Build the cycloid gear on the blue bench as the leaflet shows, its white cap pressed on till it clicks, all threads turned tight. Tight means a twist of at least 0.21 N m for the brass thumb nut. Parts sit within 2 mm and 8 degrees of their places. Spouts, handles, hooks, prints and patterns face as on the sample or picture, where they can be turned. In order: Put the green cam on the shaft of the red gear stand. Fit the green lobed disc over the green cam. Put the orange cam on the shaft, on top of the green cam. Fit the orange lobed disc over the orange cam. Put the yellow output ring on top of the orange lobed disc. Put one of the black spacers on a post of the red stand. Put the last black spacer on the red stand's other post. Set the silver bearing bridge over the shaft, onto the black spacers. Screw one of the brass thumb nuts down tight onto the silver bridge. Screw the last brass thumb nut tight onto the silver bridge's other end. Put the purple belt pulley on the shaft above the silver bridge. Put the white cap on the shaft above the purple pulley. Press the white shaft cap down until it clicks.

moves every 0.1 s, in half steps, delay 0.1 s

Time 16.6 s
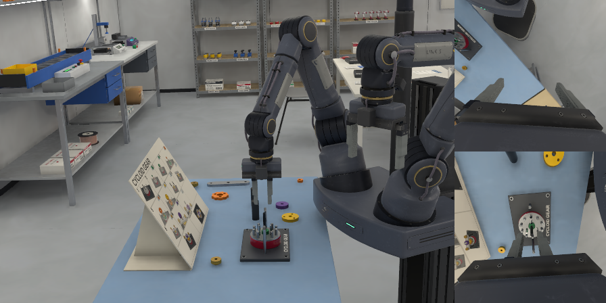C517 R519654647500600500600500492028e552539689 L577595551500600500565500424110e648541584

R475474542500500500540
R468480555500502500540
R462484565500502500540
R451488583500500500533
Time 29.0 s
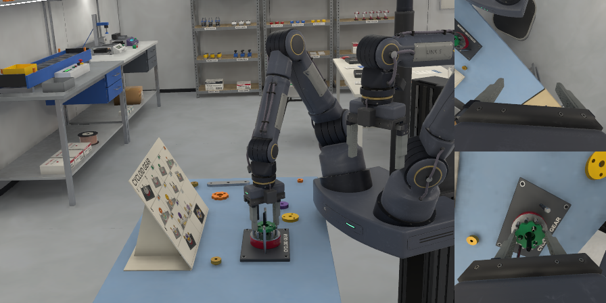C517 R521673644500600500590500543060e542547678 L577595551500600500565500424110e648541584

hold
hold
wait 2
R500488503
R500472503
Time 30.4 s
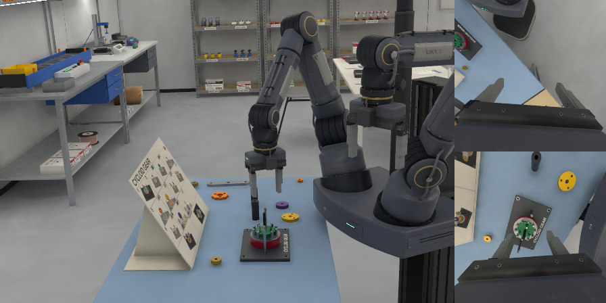C517 R523650652500600500594500534067e555537702 L577595551500600500565500424110e648541584

R529518616501536499500
R529524619501536499500
R529526616501536501500
R532526616501534501500
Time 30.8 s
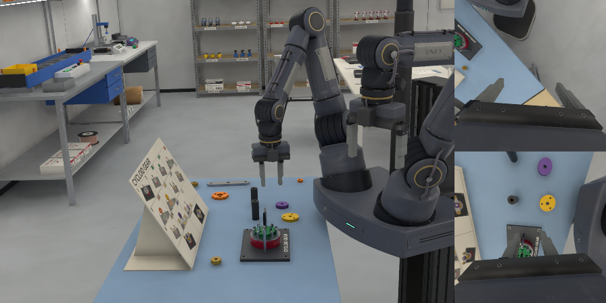C517 R529653679500600499600500506041e564536718 L577595551500600500565500424110e648541584

R534526613501532499500
R535528616501532499500
R533530612501530501500
R536530615501528501500
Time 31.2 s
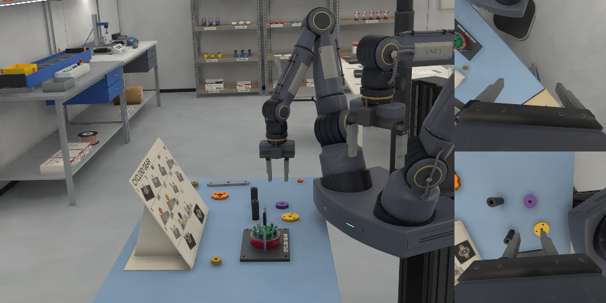C517 R536659704500600499598500481041e574538731 L577595551500600500565500424110e648541584

R537530613503528500500e533504514
R536528609503526500500
R528524591503520500500
R523518573503516500500
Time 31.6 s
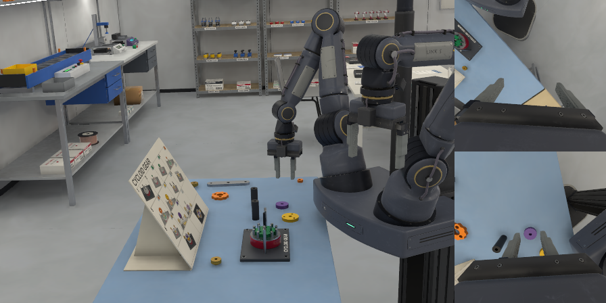C517 R544666727500600499592500461041e582539735 L577595551500600500565500424110e648541584

R518516560501512499500e455492475
R516516556501512499500e428490461
R515514552503512500500e419496458
R515510543503508500500e434502477
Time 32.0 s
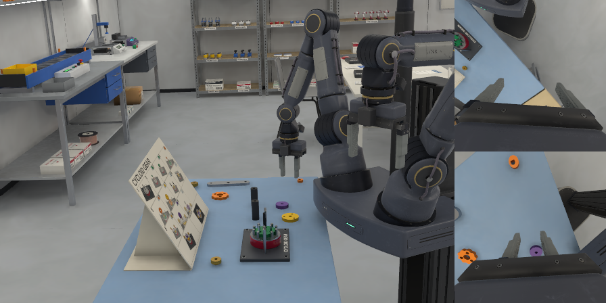C517 R548669739500600498588499452041e573538730 L577595551500600500565500424110e648541584

R516510539501506501500e450508495
R514512538501508501500e461512507
R513512536500508500500
R516512542500508500500
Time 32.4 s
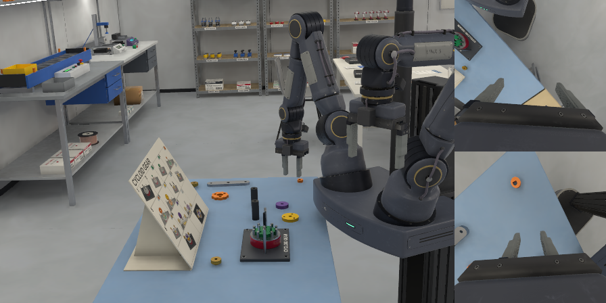C517 R552672750500600500584500445041e562539728 L577595551500600500565500424110e648541584

R523516554500512500500
R528520567500514500500
R530522574500514500500
R530522571500516500500
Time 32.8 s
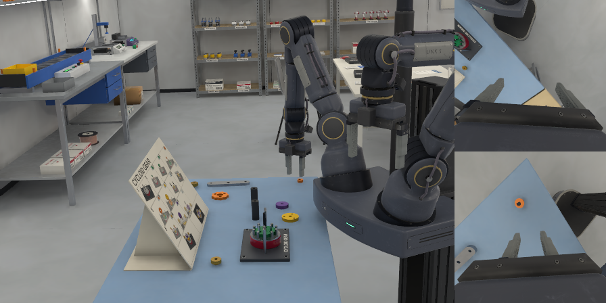C517 R556675759500600500579500439041e555544735 L577595551500600500565500424110e648541584

R527520563500514500500
R522514547501510501500
R514510529501506501500
R508506515
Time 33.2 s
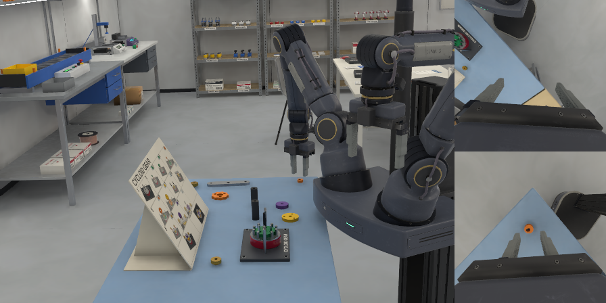C517 R562680775500600500572500431041e551550744 L577595551500600500565500424110e648541584

R503502506
hold
hold
hold
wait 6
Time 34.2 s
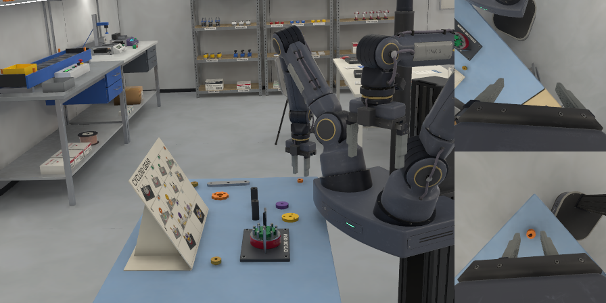C517 R563681777499600500571500430041e551552746 L577595551500600500565500424110e648541584

R501500499
R500500497
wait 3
R501508499501502499500
R500518497
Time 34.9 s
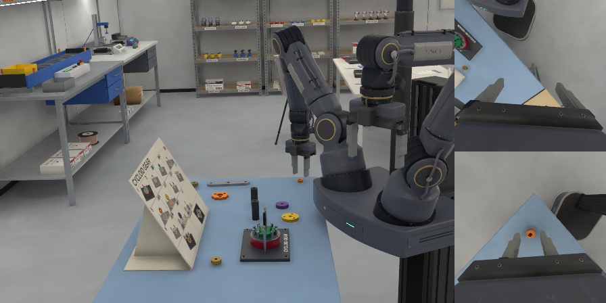C517 R562681776499600500571500430041e551552746 L577595551500600500565500424110e648541584

R500524497
R501524499e510514525
R501520499e515510522
R500510500e510504512
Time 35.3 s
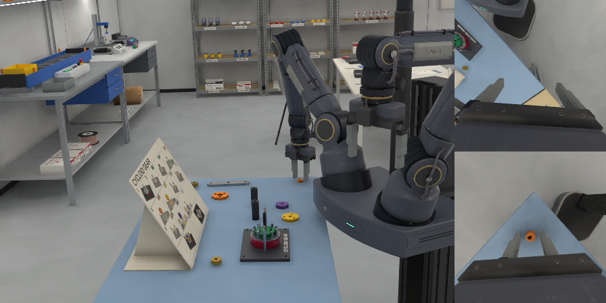C517 R562685776500600500571500430041e550555750 L577595551500600500565500424110e648541584

hold
hold
hold
R501498499500500500475
hold
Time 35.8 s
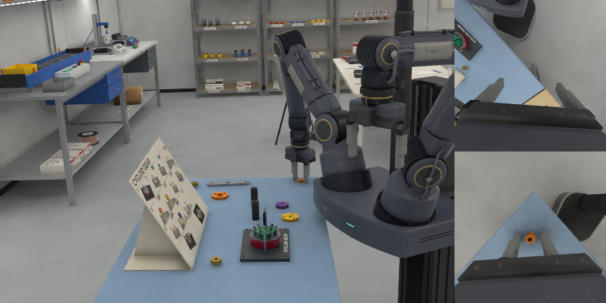C517 R562687776500600501571500429041e551555751 L577595551500600500565500424110e648541584

hold
R501500501
hold
hold
